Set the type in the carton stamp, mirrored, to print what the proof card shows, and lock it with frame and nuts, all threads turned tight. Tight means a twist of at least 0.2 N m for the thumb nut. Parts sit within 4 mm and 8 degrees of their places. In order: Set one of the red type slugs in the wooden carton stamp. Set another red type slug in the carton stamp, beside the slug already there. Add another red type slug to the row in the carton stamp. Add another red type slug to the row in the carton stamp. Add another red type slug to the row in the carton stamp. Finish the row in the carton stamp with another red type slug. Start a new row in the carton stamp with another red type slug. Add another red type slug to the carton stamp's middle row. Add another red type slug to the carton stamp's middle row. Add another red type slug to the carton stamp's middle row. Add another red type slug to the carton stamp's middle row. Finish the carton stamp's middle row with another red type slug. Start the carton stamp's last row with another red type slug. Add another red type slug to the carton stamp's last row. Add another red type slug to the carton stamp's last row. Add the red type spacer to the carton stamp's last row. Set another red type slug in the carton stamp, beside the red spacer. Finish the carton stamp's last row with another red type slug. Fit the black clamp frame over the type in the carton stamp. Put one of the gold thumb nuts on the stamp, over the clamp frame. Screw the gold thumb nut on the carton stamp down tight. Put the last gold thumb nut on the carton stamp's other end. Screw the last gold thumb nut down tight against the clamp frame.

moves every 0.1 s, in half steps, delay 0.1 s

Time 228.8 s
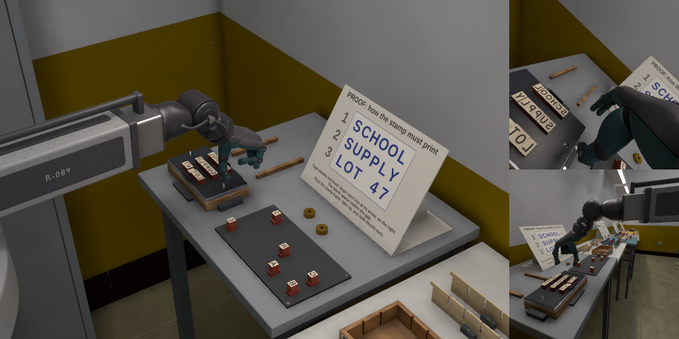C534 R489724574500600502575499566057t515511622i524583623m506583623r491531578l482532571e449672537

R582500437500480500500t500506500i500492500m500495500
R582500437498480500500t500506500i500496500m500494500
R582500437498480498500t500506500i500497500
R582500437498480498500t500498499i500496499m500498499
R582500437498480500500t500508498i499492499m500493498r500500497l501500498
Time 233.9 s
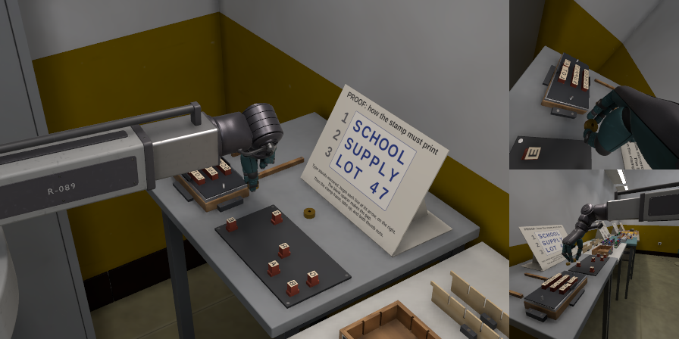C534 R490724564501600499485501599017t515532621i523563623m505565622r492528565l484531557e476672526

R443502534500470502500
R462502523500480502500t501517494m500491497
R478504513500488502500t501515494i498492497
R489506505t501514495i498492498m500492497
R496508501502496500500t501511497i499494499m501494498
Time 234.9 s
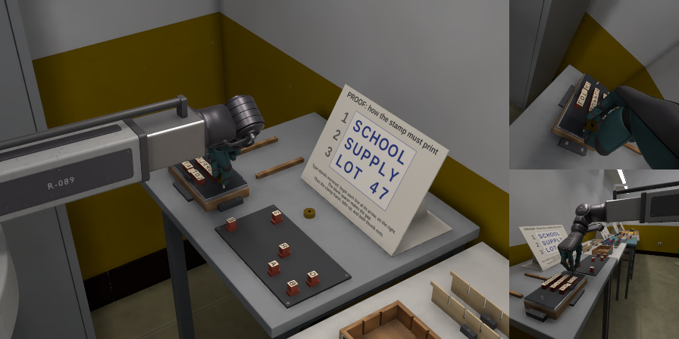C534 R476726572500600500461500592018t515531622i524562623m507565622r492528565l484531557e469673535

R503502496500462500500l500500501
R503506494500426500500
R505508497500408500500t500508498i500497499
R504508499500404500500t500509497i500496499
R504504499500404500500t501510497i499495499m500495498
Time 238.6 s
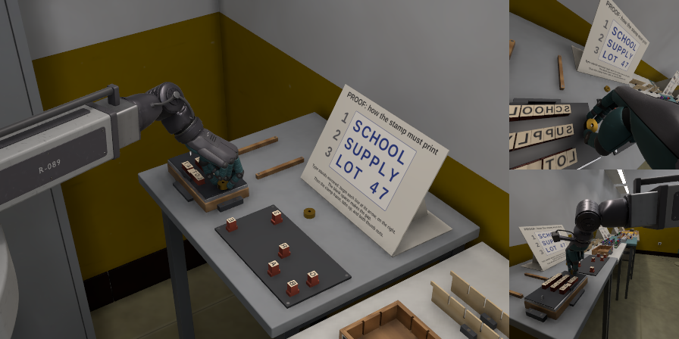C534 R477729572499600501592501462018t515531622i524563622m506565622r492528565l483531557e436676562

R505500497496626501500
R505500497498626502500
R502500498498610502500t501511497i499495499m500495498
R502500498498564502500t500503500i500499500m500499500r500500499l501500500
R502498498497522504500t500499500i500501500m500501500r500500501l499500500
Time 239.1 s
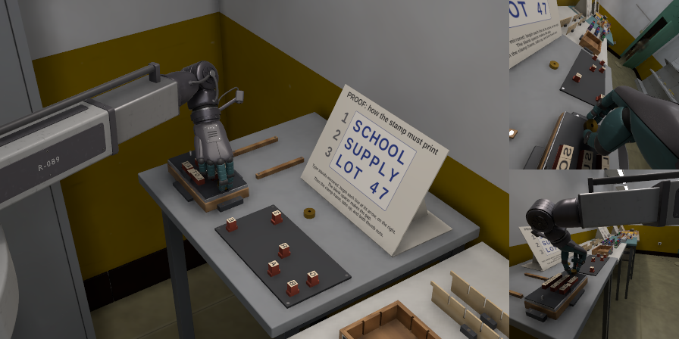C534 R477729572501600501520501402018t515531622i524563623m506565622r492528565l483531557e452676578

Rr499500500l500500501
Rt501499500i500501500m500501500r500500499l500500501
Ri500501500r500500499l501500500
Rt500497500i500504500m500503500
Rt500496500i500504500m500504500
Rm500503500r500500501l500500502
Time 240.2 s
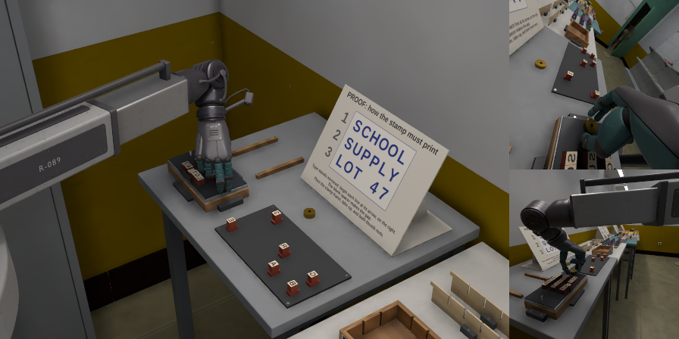C534 R477729572500600500510500401031t515524622i524570623m506570623r492530573l483530563e455676580

Rr500501503l500501503
Rr500501502l500501502
Rl500501502
R502500498500486500500
R502500500500442500500
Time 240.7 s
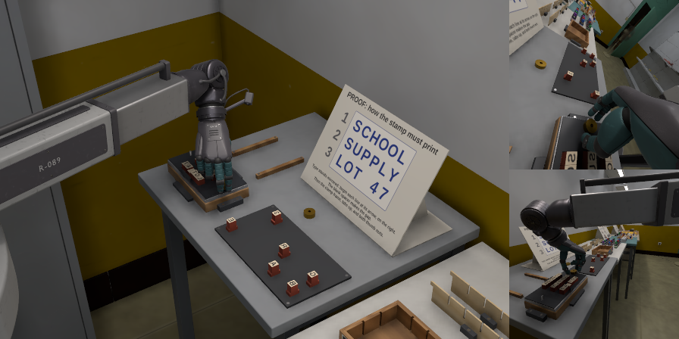C534 R477729572500600500511500401032t515524622i524571623m507571623r491531578l482532570e455676580

R502500502502400500500
R500500500502380498500
R500500500502376498500
R500500498500374498500
R498500498502374498500
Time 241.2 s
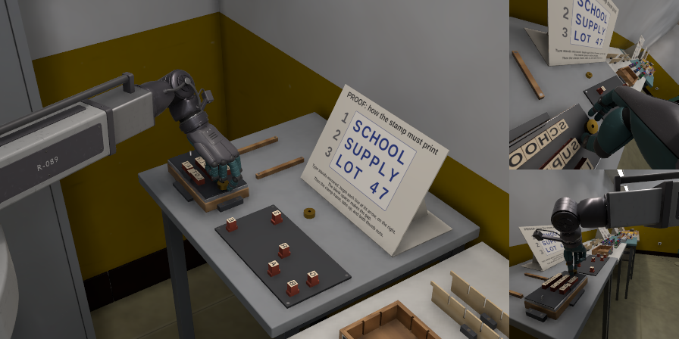C534 R477729572499600499591501459032t515524622i524571623m506571623r491531578l482532570e436676561

R498500498502376498500
R498498498504378499500
R500498498504384499500
R501496496504392499500
R503498496504396499500
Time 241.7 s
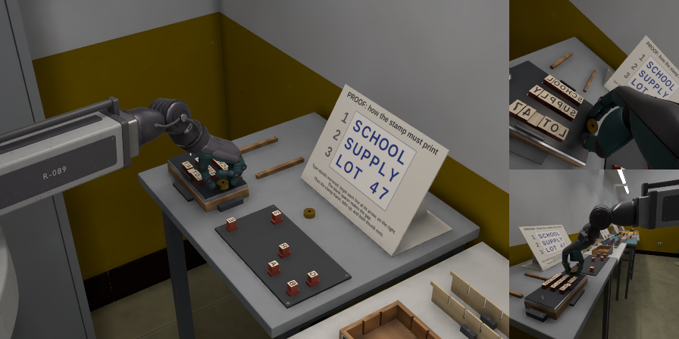C534 R476729572499600498585501552032t515524622i524571623m506571623r491531578l482532570e436676540

R502498498504396501500
R504498499504392501500
R505498497504384503500
R505498497502378502500
R504498499502376502500
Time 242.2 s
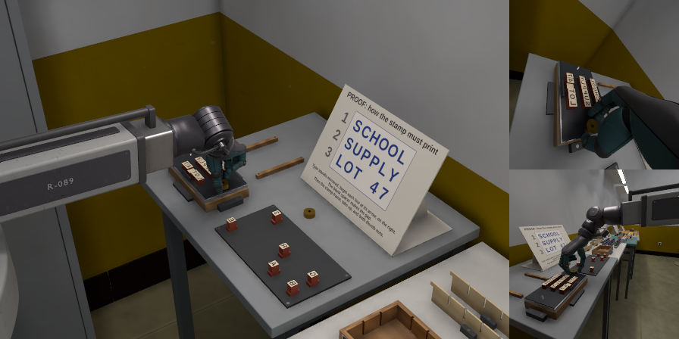C534 R476729571501600499504501600032t515524622i524571623m506571623r491531578l482532570e455676530

R504498499502376502500
R505498497501376504500
R505498497499374504500t500504500i500498500m500497500
R504500499500374502500t500506500i500497500m500495500
R504500501500398502500i500497500
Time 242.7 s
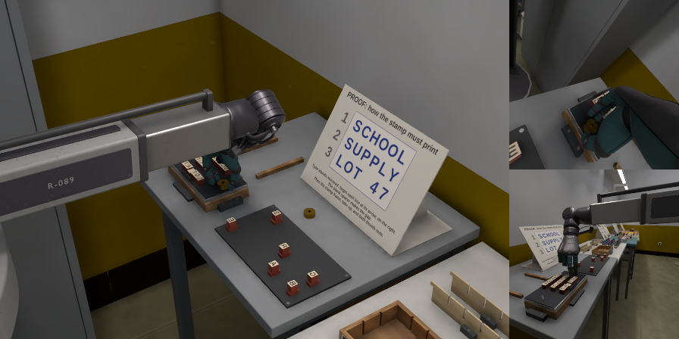C534 R476729571502600501407501537027t516527622i524569623m506569623r491531578l482532570e482676550

R504498501497446504500t499505500i500497500m500495500
R502498498498482502500t499500499i500496500m500496500
R500500498m500499500
R500500500500522502500t500505498i499500500m500497499
R502502500500570502500t501517495i499496499m499493497r500499497l501499498
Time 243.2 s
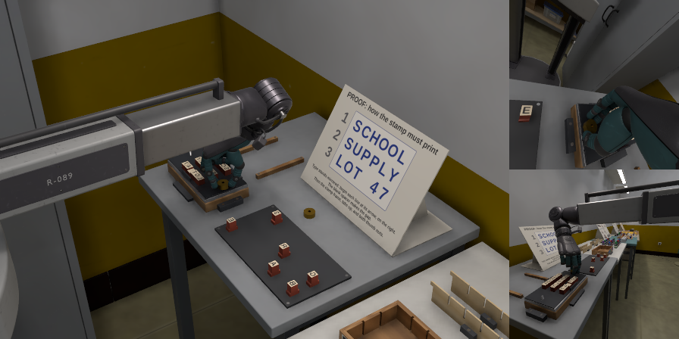C534 R476729571501600500401501514022t515528622i524565623m506566623r491531578l482532570e484676557

R500500498500608500500t503526490i498491497m499488495r500499496l502499496
R498500498500622500500t503527489i499489497m499487495r500499496
R498500500500626500500t504524490i499490497m500488495r500499496l502500496
R498500502502626500500t504523491i499491498r500499496l501499496
R498500502502626500500t504522491i498492498m500490496r500499496l501499496
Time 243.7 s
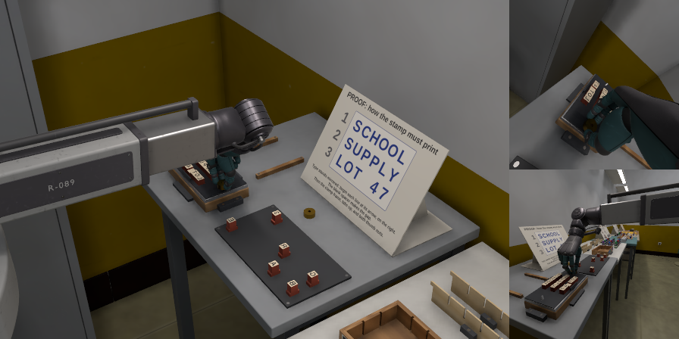C534 R476729571500600498457501590017t514531622i524563622m506564622r492530574l483531565e473676538

R500500502500624500500t504521492i498493498r500499496l501499496
R500500502500620498500t504520493i499494499m499492497r500499496l501500496
R502500502500614498500t504518494i499495499r500499496
R502502502500608498500r500499496l500500498
R501502504500604498500t503516494m500493497r500500496l500500498
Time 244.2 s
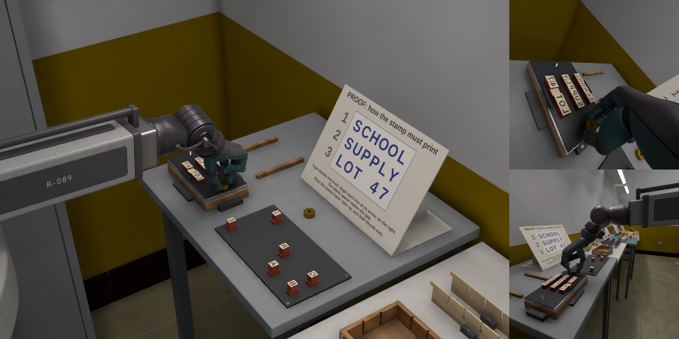C534 R476729572498600499566502575018t515531622i523564623m505564622r492528568l484530559e443676533

R503502505501604496500t502515495r500500496
R503502505498610498500t502514495i499495499m501494498l500501499
R506502503498618498500r500500497
R506502503498622498500t503515495m500493498
R506502501496624499500t504515495r500501498
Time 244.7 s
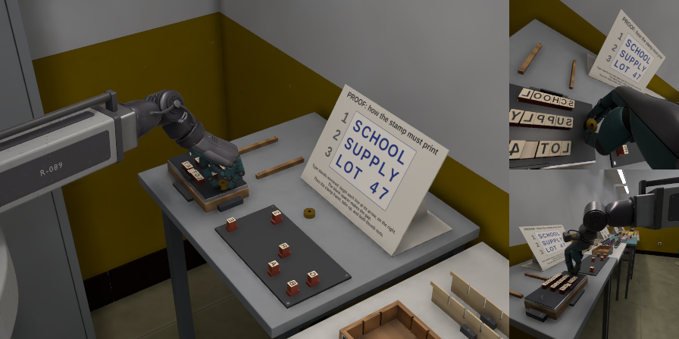C534 R476729572499600501600501496018t514531622i523564623m506565623r492528565l483531556e433676547

R506502501496626499500
R506502501496626499500
R506502499498624502500
R506500499498624502500t503514496
R506500499498594502500t501507498i500498499m500497499
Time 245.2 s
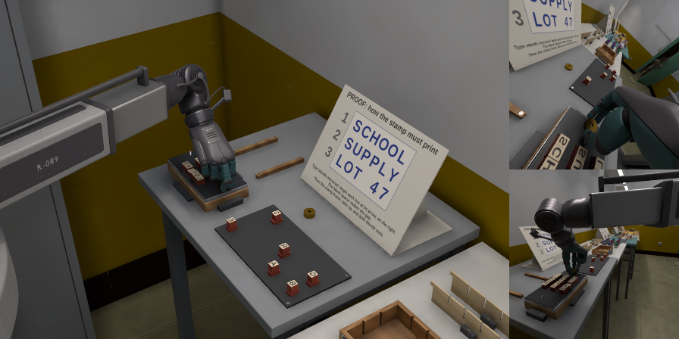C534 R477729572501600502540501408018t515531622i523564623m506565623r492529564l483531556e444676574

R506500499498546502500t500500499i500500499m500501500r500499500
R504500499t500499500i500501500r500499500
Rt501499500r500500499
Rt501499500i500501500m500500499r500501500
Rt501499500i500502500m500501500
Rt501495500i500505500m500505500r500500501l500500501
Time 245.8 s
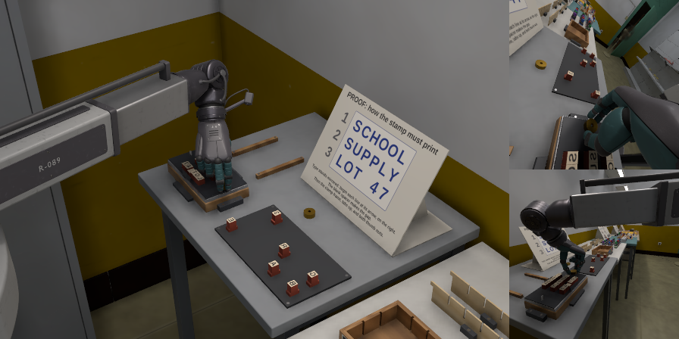C534 R477729572501600500510500400022t514529622i523566623m506567623r492529564l483531556e455676580

Rm500506500r499501507l500500506
Rm500504500r499501506l500500509
Rm501501500l500499508
Rr500501503l500501507
Ri501500500m500499500r500501503
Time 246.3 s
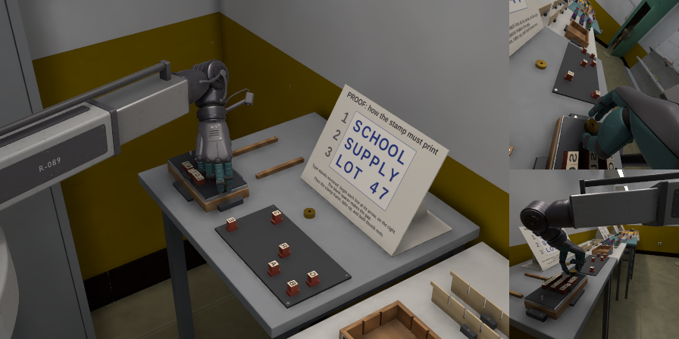C534 R477729572500600500510500400032t515524622i523571623m506572623r492530572l483531564e455676580

Rr500501503l500502505
Rr499501503l500501502
Rl500501502
R502500498500470500500r500500502l500500502
R502498500500422502500
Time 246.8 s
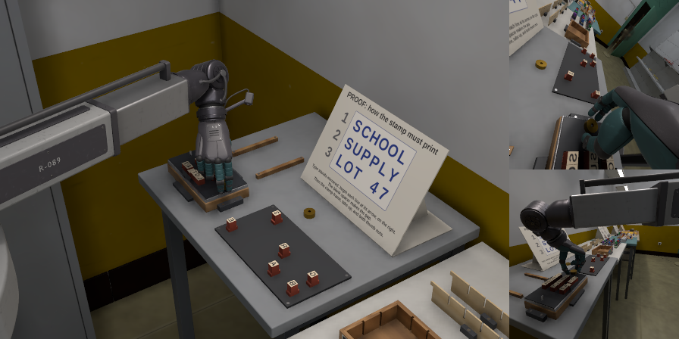C534 R477729572500600500511500401032t515524622i524571623m506571623r491532577l482532569e455676580

R500498500500388500500
R498498500500376500500
R498500498502374498500
R500500498502374498500
R500500498502374498500
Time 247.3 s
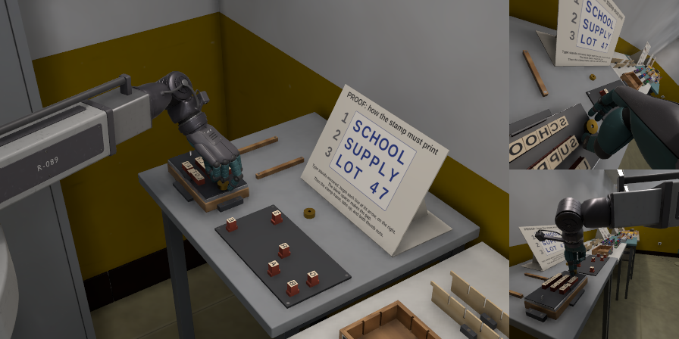C534 R477729572499600500590501457032t515524622i524571623m506571623r492532579l482532570e437676564

R498500500502374498500
R498498498504380499500
R501496496504388499500
R503498496504394499500
R503498496504396499500
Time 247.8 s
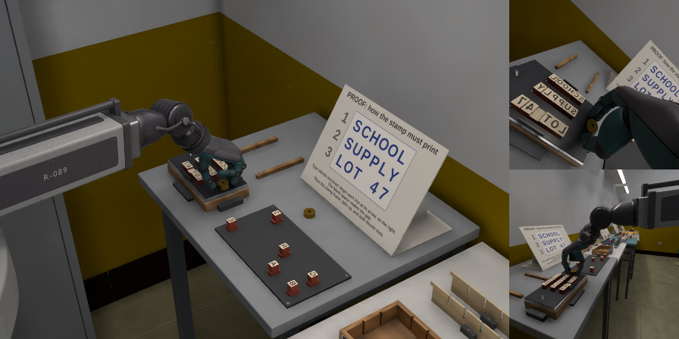C534 R476729572499600498581501558032t515524622i524571623m506571623r492532579l482532570e437675538

R503498496504396501500
R502498498504390501500
R504498499504380501500
R505496497502376502500
R505498497502374502500
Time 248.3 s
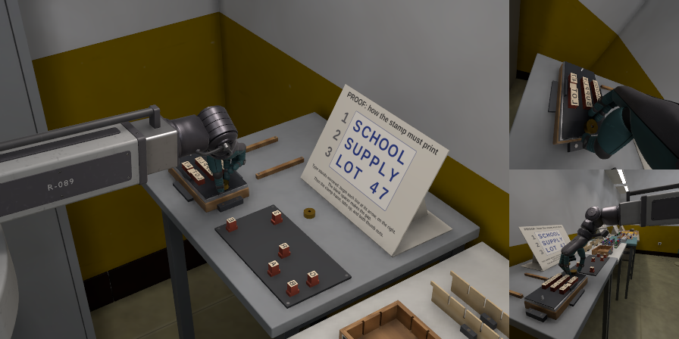C534 R476729572501600499495501600032t515524622i524571623m506571623r492532579l482532570e457676530

R504498499502374502500
R504500499502374502500t500501500i500501500m500499500
R504500499500376502500t500504500i500498500m500496500
R504500499498378502500i500494500m500495500
R504498499497416504500t500504500i500492500m500495500
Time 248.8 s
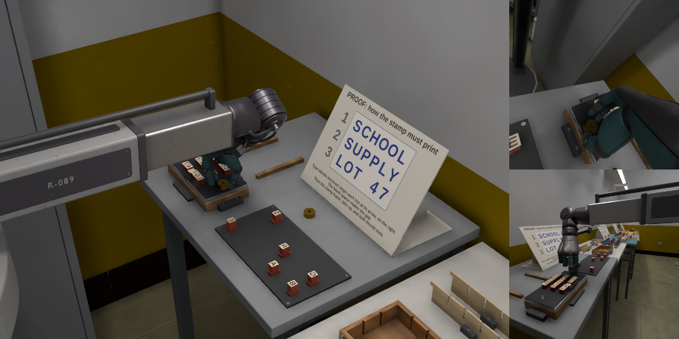C534 R476729571502600501408501539028t515526622i524570623m506569623r492532579l482532570e481676547

R504498501497464504500t500504500i500497500m500495500
R502500498i500497500
R502500498500502500500t500503499i499500500m500498499r500500499
R500502500500540500500t501515495i498494499m500492497r500499496l501500498
R500502500500586500500t503525489i498489497m500487494l502499496
